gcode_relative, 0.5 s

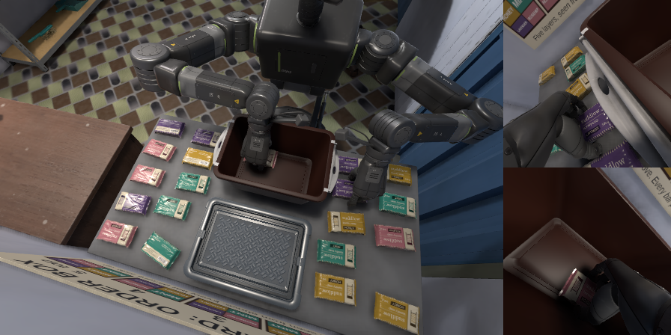R 454 -43 30, -34 -4 -94, 94 0 -34, 34, tips 17 13 125, 16 80 125, 6 45 63, -10 43 56, -22 42 51. L 492 239 20, -12 -1 -99, -99 -8 12, 46, tips 15 -5 125, 15 -88 125, 6 -44 74, -10 -40 66, -21 -39 59. Base. Camera 782 39 666, -40 -15 -90, -27 96 -4

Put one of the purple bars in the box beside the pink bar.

T1 G91 G1 X0.3 Y0.2 Z0.6 A0.0 B0.0 C0.0 S21.9
T1 M100 (thumb) -1.9 -28.1 5.3
T1 M100 (index) -2.3 26.4 5.6
T2 G91 G1 X0.0 Y0.1 Z-1.1 A0.0 B0.0 C0.0 S30.9
T2 M100 (thumb) 0.8 -10.6 0.0
T2 M100 (index) 0.0 11.7 -0.1
